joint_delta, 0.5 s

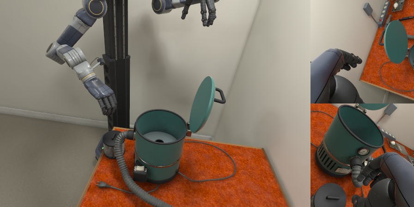R joints 105 41 -91 106 61 -60 -26, 434 -338 246, 14 6 -99, 93 33 15, 26, tips 15 26 124, 21 67 125, 4 68 126, -12 68 122, -28 70 109. L joints 12 110 -67 79 71 -102 63, 522 2 597, 0 0 -100, -100 0 0, 96, tips 15 12 123, 21 -106 124, 4 -106 125, -13 -107 122, -28 -104 102. Torso joints 766. Camera 1046 -610 730, -63 54 -56, 61 79 8

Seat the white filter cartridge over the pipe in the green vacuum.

R522511368416536651420501t500499500i500500500m500500499r500500500l500500500 L501500500501500500500500
